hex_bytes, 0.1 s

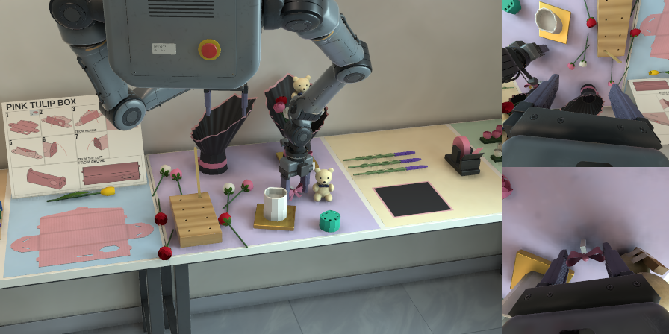R 148 1199 1933, -1 100 0, 83 0 56, 63. L -64 915 1919, 0 100 0, -100 0 2, 94. Base. Camera 1227, 0 50 87, 100 -1 0

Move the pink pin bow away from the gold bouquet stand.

7B97E17998008008006B5800800800800800800000800800800
